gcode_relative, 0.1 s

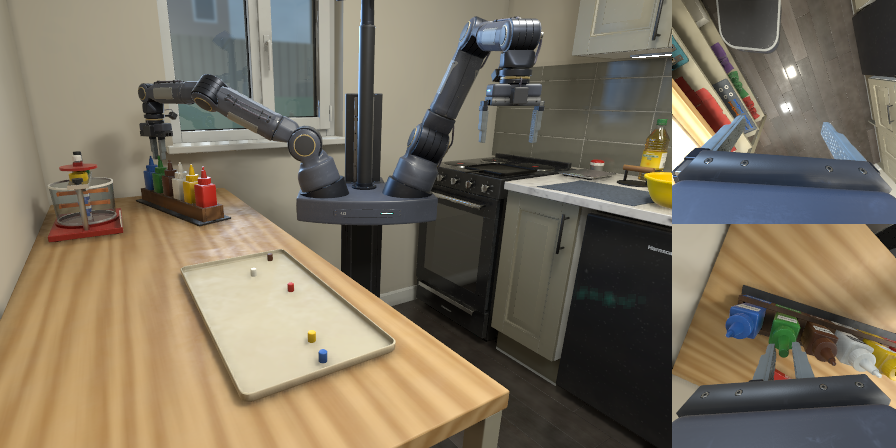R -108 -762 188, 0 0 -100, 36 93 0, 23. L 431 308 306, 0 0 -100, 0 100 0, 110. Base. Camera 1427 -101 395, -96 0 -29, 0 100 0

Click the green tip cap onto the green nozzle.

T1 G91 G1 X-0.4 Y-0.1 Z1.7 A0.0 B0.0 C0.0 S27.9
